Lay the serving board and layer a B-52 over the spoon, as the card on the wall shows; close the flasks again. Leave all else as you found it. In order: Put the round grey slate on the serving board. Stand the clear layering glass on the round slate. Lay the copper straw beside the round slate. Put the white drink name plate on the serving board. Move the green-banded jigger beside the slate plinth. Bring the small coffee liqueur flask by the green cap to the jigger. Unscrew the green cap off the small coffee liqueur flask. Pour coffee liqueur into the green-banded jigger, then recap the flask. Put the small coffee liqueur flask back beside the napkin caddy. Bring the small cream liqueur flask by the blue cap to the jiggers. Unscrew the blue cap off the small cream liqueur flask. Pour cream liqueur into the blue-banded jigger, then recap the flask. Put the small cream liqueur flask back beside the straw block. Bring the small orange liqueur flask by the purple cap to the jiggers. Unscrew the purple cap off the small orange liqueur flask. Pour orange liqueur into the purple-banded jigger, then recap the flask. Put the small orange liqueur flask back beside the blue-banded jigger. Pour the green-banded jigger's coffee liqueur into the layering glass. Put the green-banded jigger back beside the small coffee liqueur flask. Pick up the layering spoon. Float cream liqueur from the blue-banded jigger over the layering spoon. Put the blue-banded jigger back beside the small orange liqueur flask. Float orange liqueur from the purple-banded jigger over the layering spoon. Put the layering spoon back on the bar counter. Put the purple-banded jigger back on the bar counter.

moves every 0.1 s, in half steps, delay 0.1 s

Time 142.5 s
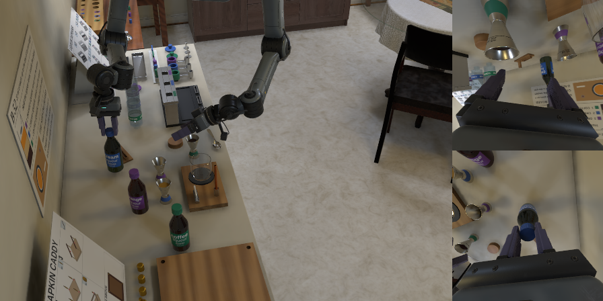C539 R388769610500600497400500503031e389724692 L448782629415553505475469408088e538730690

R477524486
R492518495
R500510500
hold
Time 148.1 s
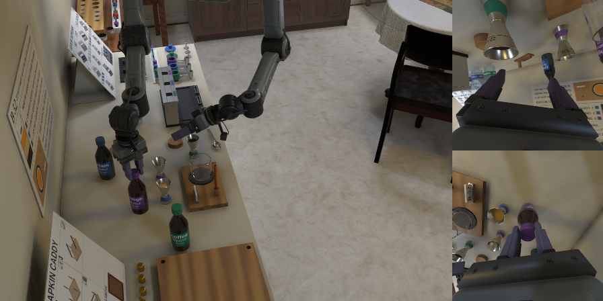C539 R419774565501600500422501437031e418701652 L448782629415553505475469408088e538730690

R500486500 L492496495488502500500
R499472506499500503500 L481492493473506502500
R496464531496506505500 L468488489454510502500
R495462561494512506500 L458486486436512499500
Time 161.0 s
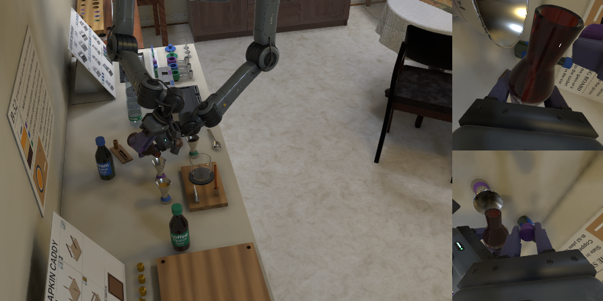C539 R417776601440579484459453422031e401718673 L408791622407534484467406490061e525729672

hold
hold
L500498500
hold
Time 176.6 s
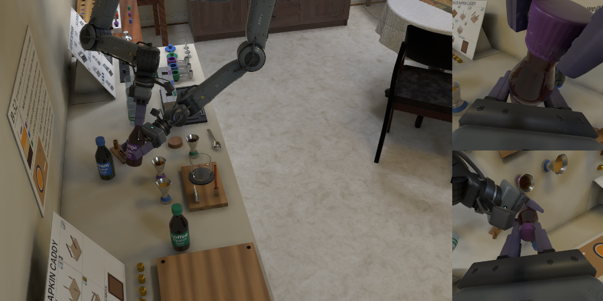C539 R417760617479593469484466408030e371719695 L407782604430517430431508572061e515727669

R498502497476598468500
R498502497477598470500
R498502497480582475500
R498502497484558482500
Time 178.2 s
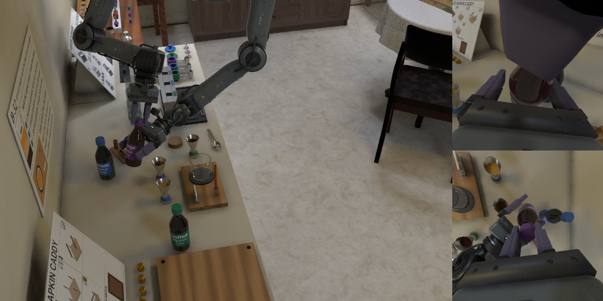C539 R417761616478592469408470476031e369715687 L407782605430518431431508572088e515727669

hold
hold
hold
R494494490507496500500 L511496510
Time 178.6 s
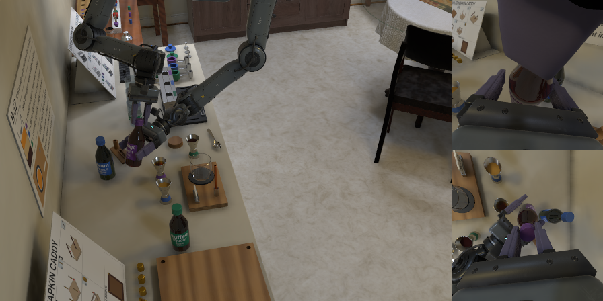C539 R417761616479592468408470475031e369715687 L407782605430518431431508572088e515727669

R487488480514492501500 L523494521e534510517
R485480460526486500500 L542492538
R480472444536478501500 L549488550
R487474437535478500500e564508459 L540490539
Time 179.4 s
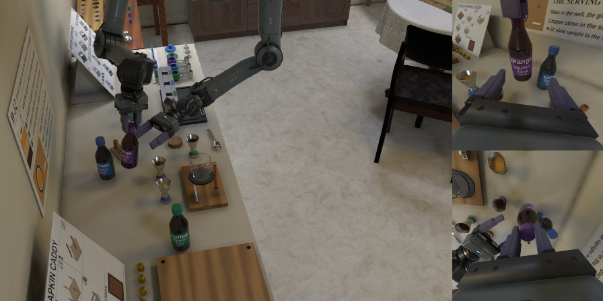C539 R414754596485599504418489444031e396718673 L419779616430518431431508572088e531729675

R523518408513476487500
R522532409502478487500
R514546412490480487500
R505554417485484488500
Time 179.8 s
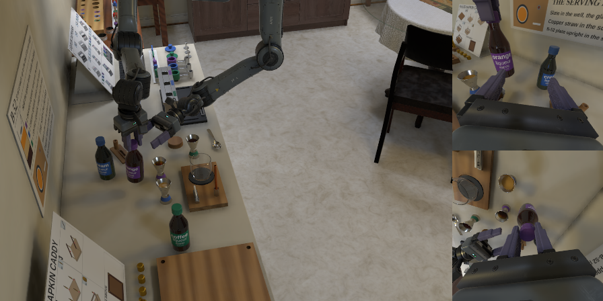C539 R418760577494599510429502430031e413708659 L419779616430518431431508572088e531729675

R499552437485490491500
R495546458487494494500
R494534478
R495520491
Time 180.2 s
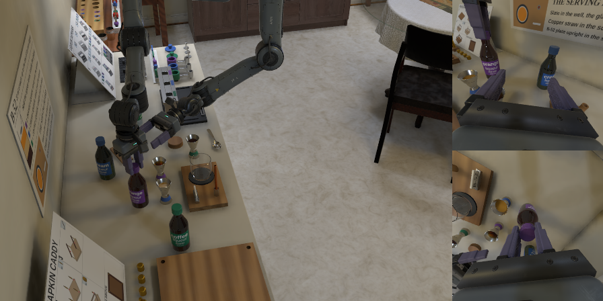C539 R419772565501600501435501424031e417702653 L419779616430518431431508572088e531729675

R495508496
R497502499498500501500
hold
hold
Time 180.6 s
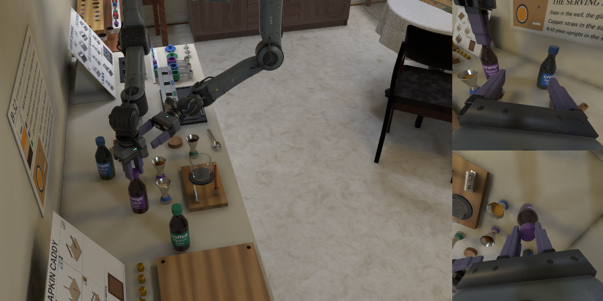C539 R419774565500600500435500424031e417702653 L419779616430518431431508572088e531729675

R497500499500500500515
hold
hold
hold
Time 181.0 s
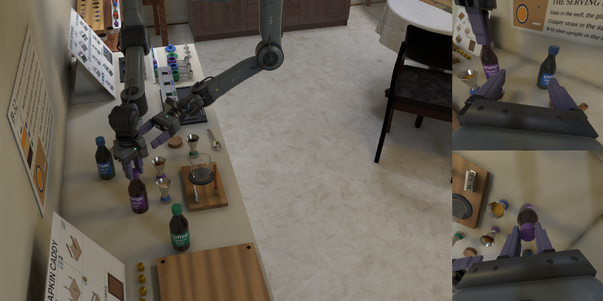C539 R418774565500600500435500424043e417702653 L419779616430518431431508572088e531729675

hold
hold
R500490500 L513498502502504499486
R500478500 L532498502503510498500
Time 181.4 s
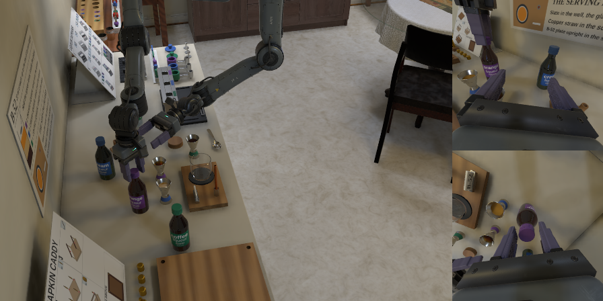C539 R418774565500600500435500424046e417703653 L419779616430518431431508572088e533729674

R502460499 L560498506504522495500
R502450499 L579500515507532493500
R502458499 L591502526510538489500
R500472500 L593506537512542485500
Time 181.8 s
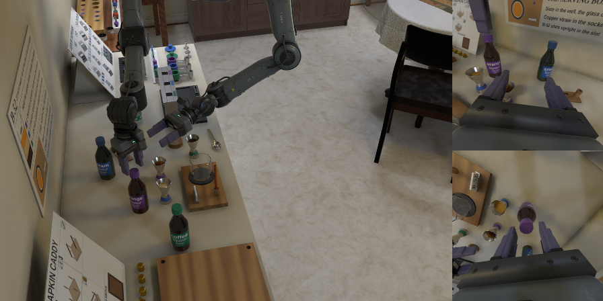C539 R419765565500600499435500424046e416704654 L433779619420524446446507584074e557722665

R501486502 L592510547513544483500
L590512551512542481500
L589516553512540481500
L582516550512534481500
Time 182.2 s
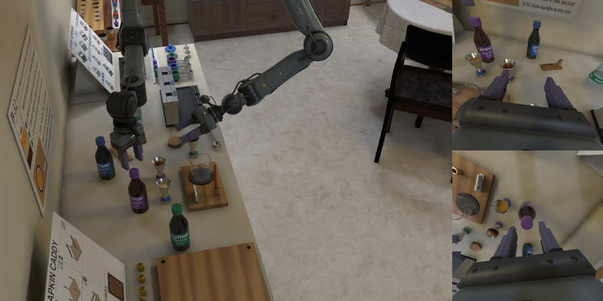C539 R419762565500600500435500424046e416704654 L454781629412540475475505597074e577707656

L563510534509524485500
L540506520507516489500
R497500499 L517502508
L506502501
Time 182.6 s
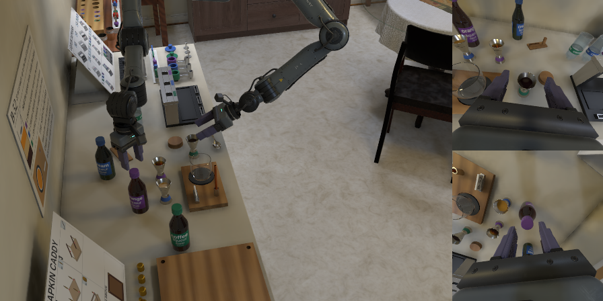C539 R419762565500600500435500424046e416704654 L466783635414550492491500600074e584700653

hold
L500500500
L497500499
L490508499
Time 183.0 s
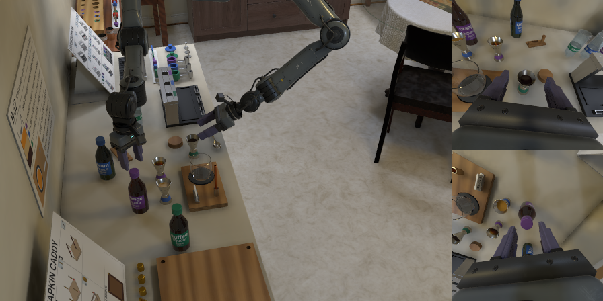C539 R418762565500600500435500424046e416704654 L466783636414550492491500600074e584700653

L483520499
L468534498
L458544497
L464538499
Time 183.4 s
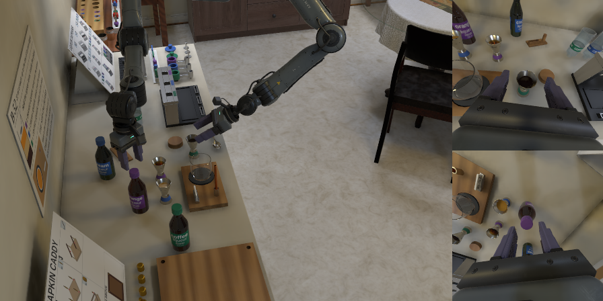C539 R418762565500600500435500424046e416704654 L461789635414550493491500600074e576706653

L478524499
L492512498
hold
hold
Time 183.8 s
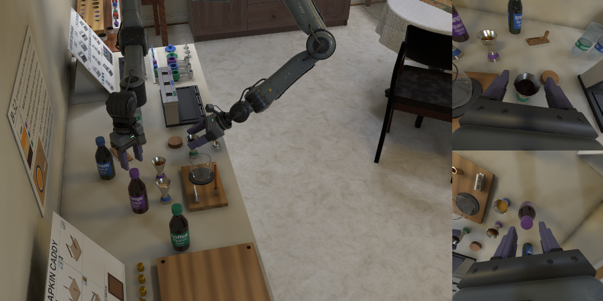C539 R418762565500600500435500424046e416704654 L457794635414550493491500600074e573709653

L500500500500500500460
L500500500500500500460
L500500500500500500460
L500498500500500500460
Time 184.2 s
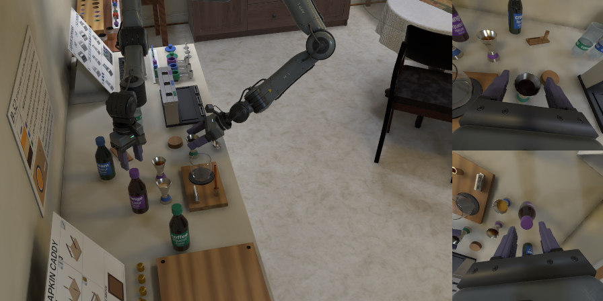C539 R418762565500600500435500424046e416704654 L456794635414550493491500600064e573709653

L500500500500500500473
hold
hold
hold
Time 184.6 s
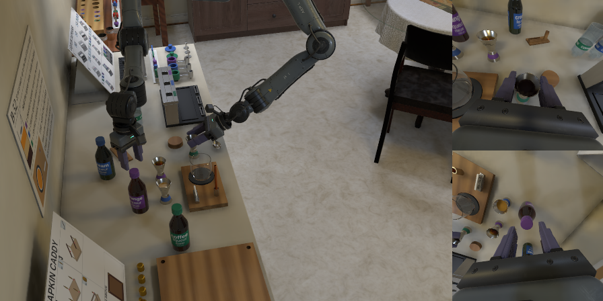C539 R418762565500600500435500424046e416704654 L457794635414550493491500600047e573709653

hold
hold
hold
hold
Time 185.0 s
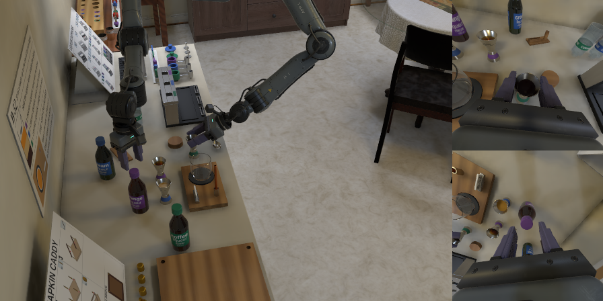C539 R418762565500600500435500424046e416704654 L457794635414550493491500600047e573709653

hold
L500486500
L503470498
L521462477497496495500
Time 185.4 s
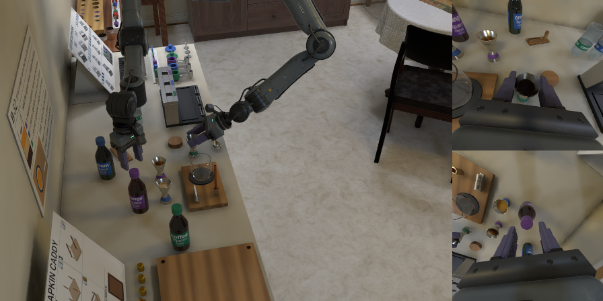C539 R418762565500600500435500424046e416704654 L457792635414550493491500600047e574707652

L544464457494492490500
L559466447493490488500
L566472443493490488500
L566476443493490485500
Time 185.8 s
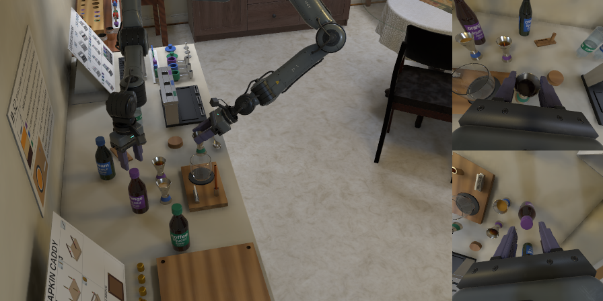C539 R418762565500600500435500424046e416704654 L467784626419556485486505599047e584699651

L564478440493490485500
L554482432493488485500
L540486424492488484500
L514490419493490485500
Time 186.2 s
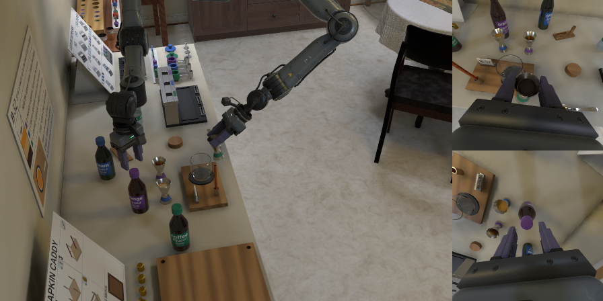C539 R419762565500600500435500424046e416704654 L480780611427564475478513597047e589691649

L490496419494490487500
L479500440496494490500
L481500462499496494500
L491500482
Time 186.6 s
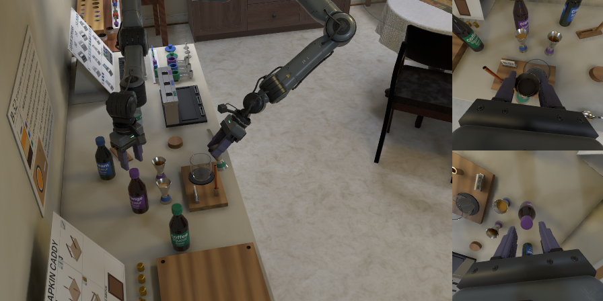C539 R418762565500600500435500424046e415704654 L478779596434569469474518595047e584693644

L497500495500500500500
hold
hold
hold
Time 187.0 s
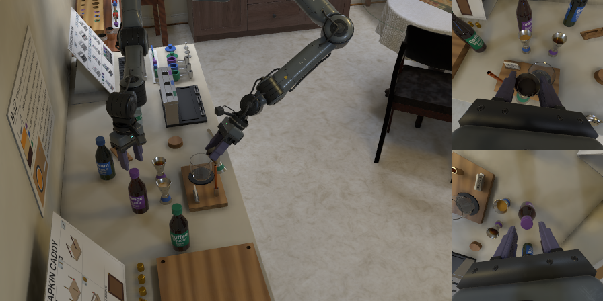C539 R418762565500600500435500424046e416704654 L478779595435569469474518595047e583693643

hold
hold
hold
hold
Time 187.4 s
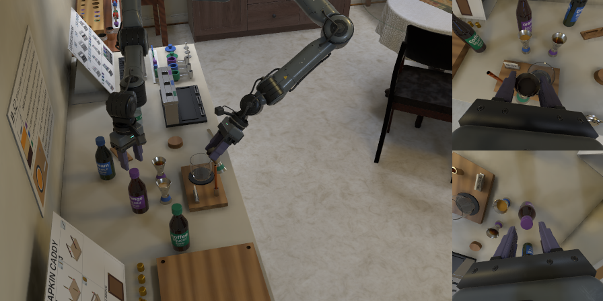C539 R418762565500600500435500424046e416704654 L477779595435569469474518595047e583693643

L495504503497500495500
L491506505494500487500
L485500507493500481500
L484496505492500479500
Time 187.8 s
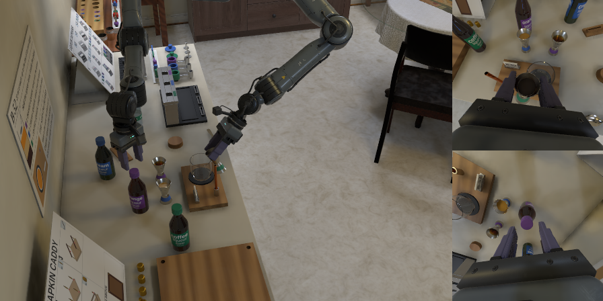C539 R418762565500600500435500424046e416704654 L476780596440572467475522594047e581694642

L484496505493500481500
L484498505494500483500
L490498504496500486500
L492498502498500489500
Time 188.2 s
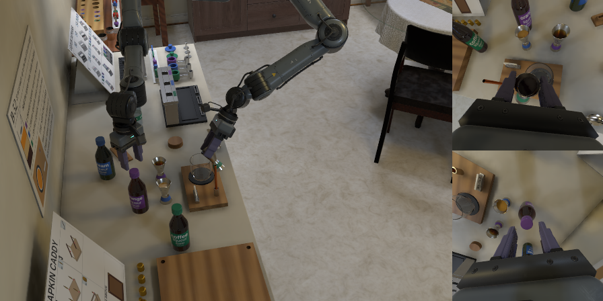C539 R418762565500600500435500424046e416704654 L473779597450578463479531593047e577696640

L497500499496500490500
L498502501496500490500
L498504501498500492500
L500504500498500492500
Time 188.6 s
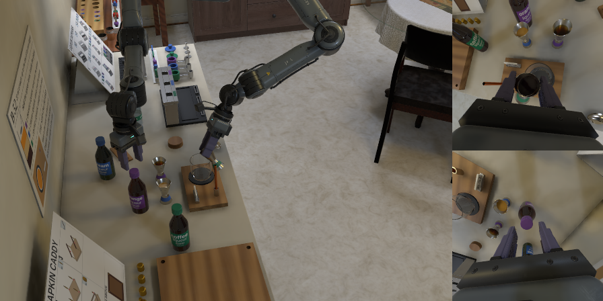C539 R418762565500600500435500424046e416704654 L472779597456581461481534592047e575697638

L502504499496500490500
L500504500496500490500
L498504501496500490500
L500502500496500490500
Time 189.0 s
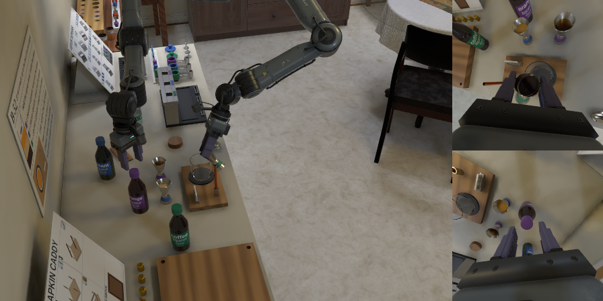C539 R418762565500600500435500424046e416704654 L472781597462583459484537591047e572698637

L500502500498500492500
L500502500498500492500
L500502500496500490500
L500502500496500490500
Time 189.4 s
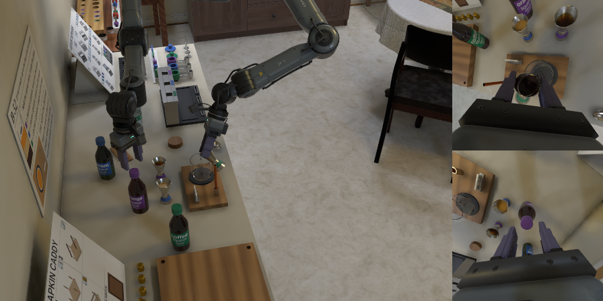C539 R418762565500600500435500424046e416704654 L472781597467584457487541590047e570698636

L500504500498500492500
L500504500498500492500
L500502500498500492500
L500500500496500490500
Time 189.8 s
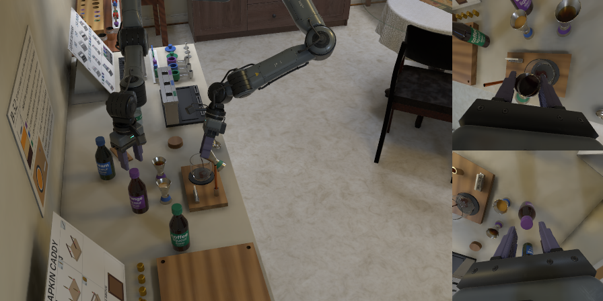C539 R418762565500600500435500424046e416704654 L472782597473585455489543589047e568699635

L500502500496500490500
L498502501498500492500
L498502501498500492500
L500502500498500492500
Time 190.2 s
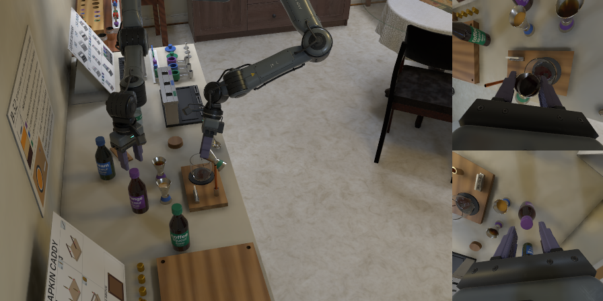C539 R418762565500600500435500424046e416704654 L472782597478586454492546588047e565700635

L500502500498500492500
L500502500498500492500
L500502500498500492500
L500500500496498490500
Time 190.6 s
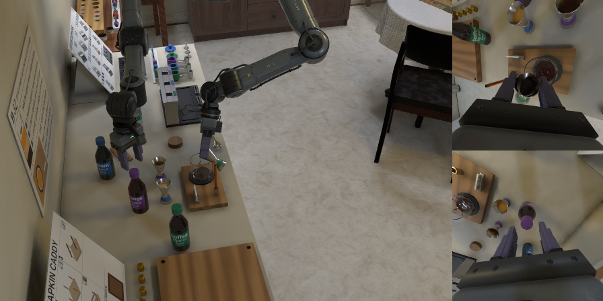C539 R418762565500600500435500424046e416704654 L472783597484586452495548588047e562701634

L499500498496498490500
L498502501498500492500
L500502500498500492500
L500502500498500492500
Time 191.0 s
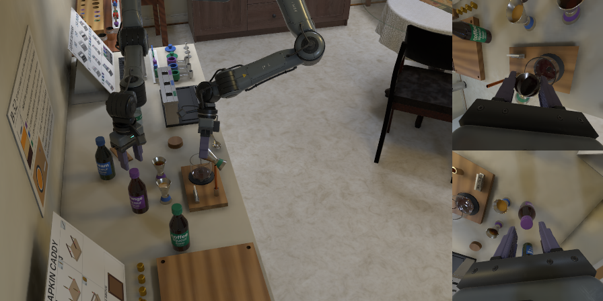C539 R418762565500600500435500424046e416704654 L472783597490586450498550586047e559703634

L498502501498500492500
L500500500498500492500
L500500500496500490500
L498500501496500490500
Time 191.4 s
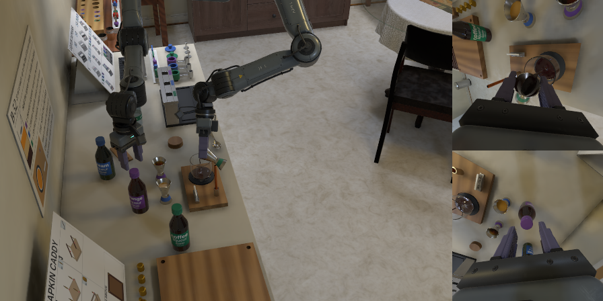C539 R418762565500600500435500424046e416704654 L472783597495585448501552585047e556704634

L498500501496500490500
L500498500496500490500
L500498500495500489500
L500500500494500487500
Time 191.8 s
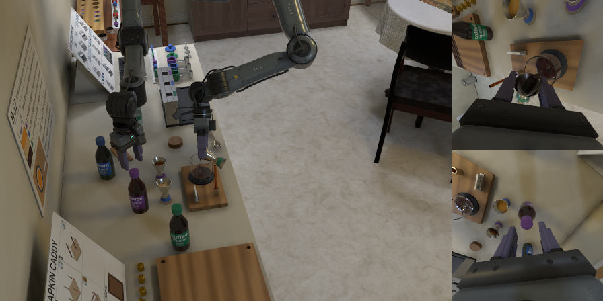C539 R418762565500600500435500424046e416704654 L471783597501584446505554584047e552706634

L498500501496500486500
L498498501495500484500
L498498501493500481500
L497496499491500477500
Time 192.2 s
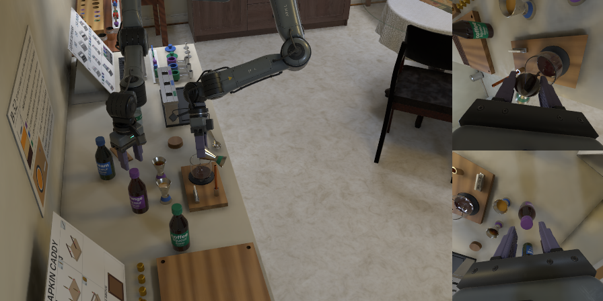C539 R418762565500600500435500424046e416704654 L471783597511581442512557582047e547709635

L497496499493500476500
L498496501493500476500
L497498502491500477500
L497498502492500479500
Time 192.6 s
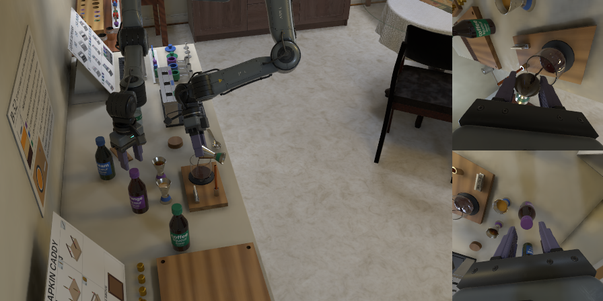C539 R418762565500600500435500424046e416704654 L471782597525574437522558578047e538712636

hold
hold
hold
hold
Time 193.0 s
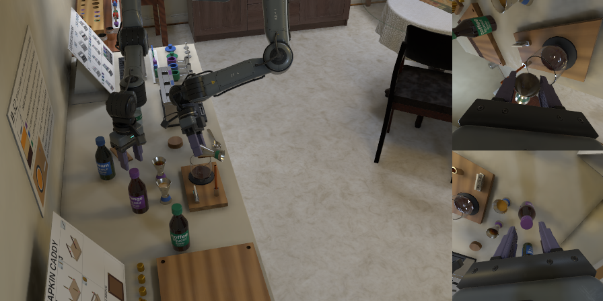C539 R418762565500600500435500424046e416704654 L470782598530570436526559577047e536712637

hold
L500500500499500498500
hold
R500498504 L500500500501500502500
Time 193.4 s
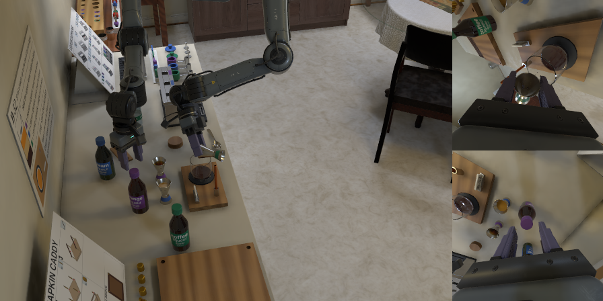C539 R418762565500600500435500424046e416704654 L470782598530570435527559576047e535712637

R504490514497502502500 L502500499503500505500
R511480529492502502500 L502500499505500511500
R521464550484502505500 L503500501505500520500
R536452562478502506500 L503500498510500527500
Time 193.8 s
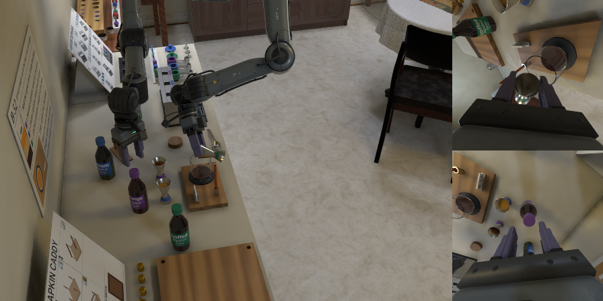C539 R420758569499600495434495425046e413712663 L471782597525574437523559578047e540711636

R556452564471502506500 L504500500512500530500
R568454557466502502500 L502498499511500533500
R575456550464502494500 L502498499511500533500
R571460539465502489500 L502496499512500530500e557478498
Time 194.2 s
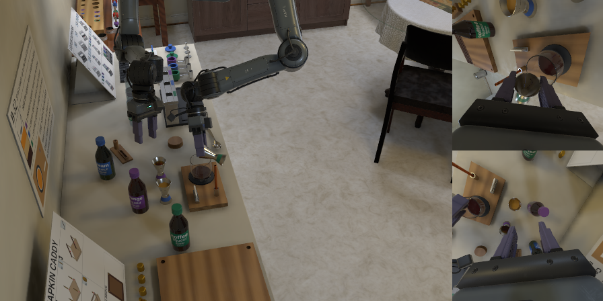C539 R433748583496596472433476430046e405722678 L471782597507582444509556582047e551706634

R546468533477502489500 L502494499512500530500
R522478524488502491500 L503494501511500533500
R506490510 L502492496511500533500
R504498502499500498500 L503492498511500533500
